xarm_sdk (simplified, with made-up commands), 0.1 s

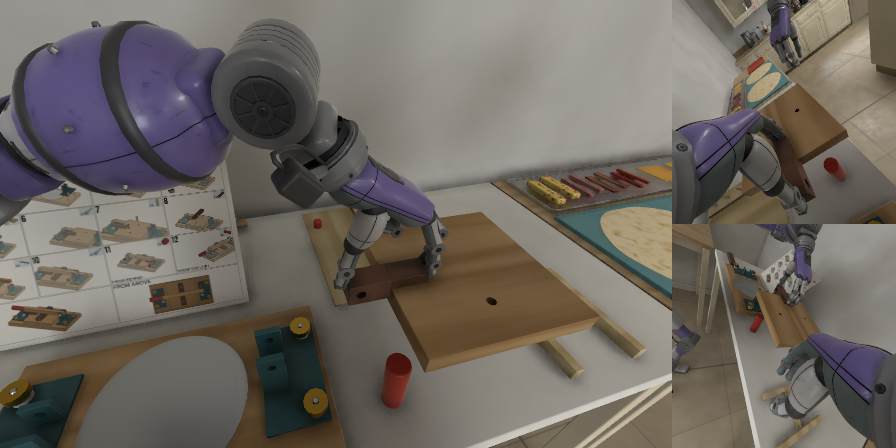R 442 -301 203, 0 0 -100, 26 97 0, 36, tips 15 21 124, 24 72 126, 6 72 125, -10 40 66. L 430 29 202, 0 1 -100, -50 87 1, 88, tips 15 6 125, 24 -97 125, 7 -97 125, -10 -43 56. Base. Camera 178 22 446, 78 20 -59, 25 -97 0
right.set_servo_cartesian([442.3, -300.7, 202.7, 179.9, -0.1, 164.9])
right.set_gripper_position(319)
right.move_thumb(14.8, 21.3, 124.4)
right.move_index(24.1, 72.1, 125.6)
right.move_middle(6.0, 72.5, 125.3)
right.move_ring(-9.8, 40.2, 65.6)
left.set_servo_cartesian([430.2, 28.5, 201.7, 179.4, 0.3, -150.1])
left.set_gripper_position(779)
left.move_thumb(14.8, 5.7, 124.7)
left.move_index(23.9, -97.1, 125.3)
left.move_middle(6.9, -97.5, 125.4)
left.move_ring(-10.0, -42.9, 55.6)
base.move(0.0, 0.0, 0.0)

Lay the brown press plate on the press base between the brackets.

right.set_servo_cartesian([441.9, -300.6, 202.6, 179.9, -0.1, 164.9])
right.set_gripper_position(317)
right.move_thumb(14.5, 21.1, 124.6)
right.move_index(24.0, 72.0, 125.7)
right.move_middle(6.1, 72.4, 125.4)
right.move_ring(-9.8, 40.2, 65.7)
left.set_servo_cartesian([408.4, 68.7, 211.6, 180.2, 0.0, -150.1])
left.set_gripper_position(646)
left.move_thumb(19.0, -47.4, 121.7)
left.move_index(22.0, -68.1, 125.1)
left.move_middle(6.2, -71.5, 122.2)
left.move_ring(-10.0, -43.0, 55.6)
base.move(0.0, -0.1, 0.0)
